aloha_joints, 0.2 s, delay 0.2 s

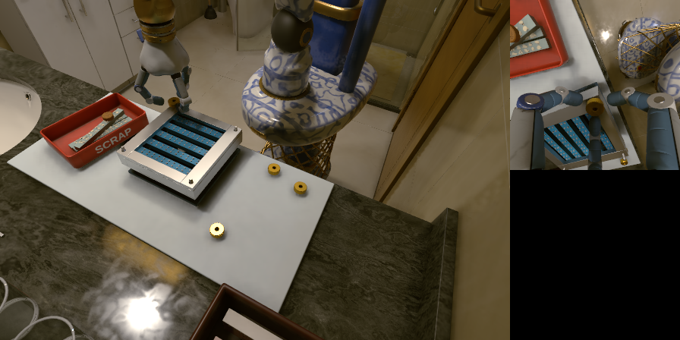R joints 9 7 3 114 0 59 -145, 433 -44 84, 1 0 -100, -75 66 -1, 39, tips 0 -28 132, 24 14 133, -24 14 133. Torso joints 400. Camera 722 414 481, -51 -39 -77, -65 76 4
[0.157, 0.124, 0.044, 1.986, -0.008, 1.026, -2.527, 0.27, 0.000, -0.028, 0.132, 0.024, 0.014, 0.133, -0.024, 0.014, 0.133, 0.400]

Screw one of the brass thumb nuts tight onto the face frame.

[0.157, 0.124, 0.044, 1.986, -0.008, 1.026, -2.526, 0.17, 0.000, -0.022, 0.132, 0.016, 0.009, 0.133, -0.016, 0.009, 0.133, 0.400]
